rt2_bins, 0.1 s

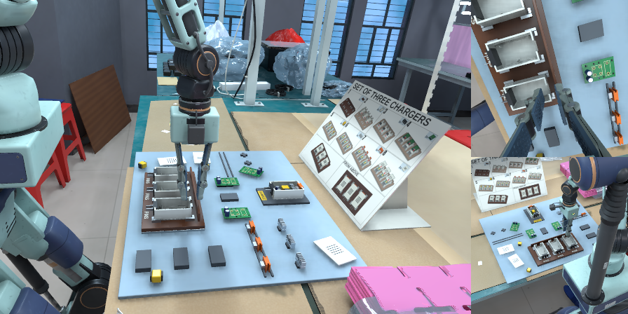R 386 -24 85, 0 -1 -100, 100 -3 0, 22. Base. Camera 290 -722 489, 24 88 -41, 97 -23 8

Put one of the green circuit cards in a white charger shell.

0 145 127 128 128 128 128 214 128 128 128
